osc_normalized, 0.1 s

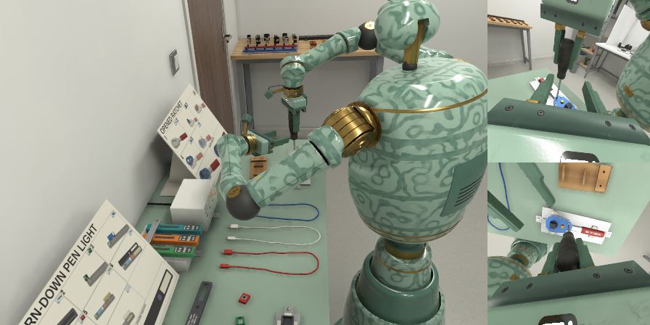R 444 66 187, 0 0 -100, 94 -34 0, 29. L 429 148 182, -1 -98 -17, -100 0 1, 56. Base. Camera -564 984 875, 71 -48 -52, -60 -80 -8

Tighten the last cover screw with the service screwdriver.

[0.000, 0.000, 0.000, -0.001, 0.000, -0.346, 0.99, 0.000, 0.000, 0.000, 0.000, 0.000, 0.000, -0.01, 0.000, 0.000, 0.000]
